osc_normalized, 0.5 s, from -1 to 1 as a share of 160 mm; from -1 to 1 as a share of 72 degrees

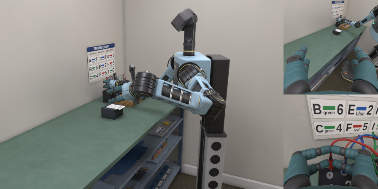R 623 -670 161, 82 -57 -6, -57 -82 -1, 0, tips 19 -5 107, 19 6 108, -19 10 107, -19 -10 107. L 361 461 392, 31 -86 -40, -94 -34 0, 112, tips 19 66 131, 19 -66 131, -19 -66 131, -19 66 131. Base. Camera 292 1448 685, 1 -96 -28, -100 -1 0

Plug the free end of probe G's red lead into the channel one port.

[-0.006, 0.022, -0.050, 0.000, 0.000, 0.000, 1.00, 0.000, 0.000, 0.000, 0.000, 0.000, 0.000, 0.000, 0.000, 0.000, 0.000, 0.000, 0.000, 0.000, 0.000, 0.000, 0.000, 0.000, 0.000, -1.00, 0.000, 0.000, 0.000, 0.000, 0.000, 0.000, 0.000, 0.000, 0.000, 0.000, 0.000, 0.000, 0.000, 0.000, 0.000]
